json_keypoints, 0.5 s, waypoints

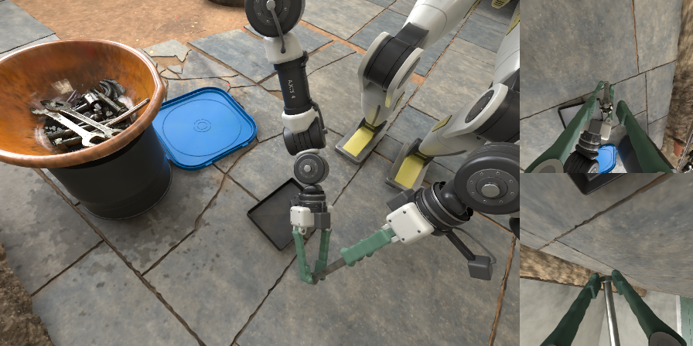R 575 15 114, 62 57 -54, -78 54 -33, 23. L 534 49 268, 27 -19 -94, 86 -40 33, 41. Camera 792 -37 747, -47 -29 -83, -62 78 8
{"right": {"points": [500.0, -53.4, 178.8, 591.3, 3.2, 121.3, 558.3, 26.2, 107.2]}, "left": {"points": [501.1, 71.4, 381.2, 559.6, 36.5, 277.8, 507.5, 60.6, 258.0]}}

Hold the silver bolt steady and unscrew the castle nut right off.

{"right": {"points": [499.9, -53.5, 179.4, 582.5, 9.2, 118.3, 566.6, 20.3, 111.6]}, "left": {"points": [502.5, 71.5, 380.7, 533.3, 18.6, 273.1, 534.6, 78.2, 261.3]}}
